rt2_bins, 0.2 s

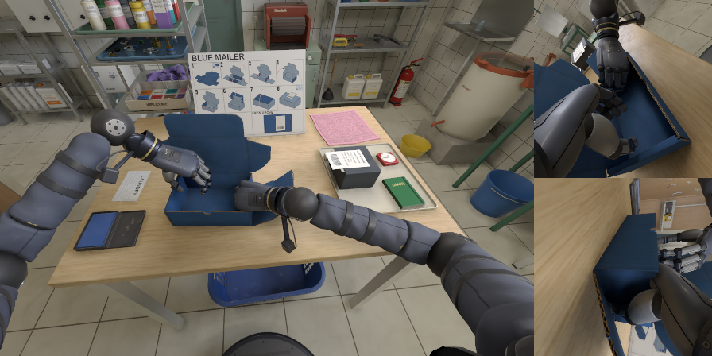R 520 20 19, 72 8 -69, -1 99 11, 0, tips 16 38 125, 21 52 126, 5 50 125, -12 49 121, -28 49 109. L 512 166 86, 9 0 -100, 8 100 0, 46, tips 15 -17 124, 21 -77 125, 4 -77 125, -13 -78 122, -28 -80 109. Base. Camera 127 -6 535, 67 -5 -74, -8 -100 0

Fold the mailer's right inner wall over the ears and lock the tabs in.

0 128 128 128 128 128 128 254 128 128 128 128 128 128 128 128 128 128 128 128 128 128 128 127 124 104 128 128 128 133 128 128 128 128 128 128 128 128 128 128 128 128 128 128 128 128 128 128
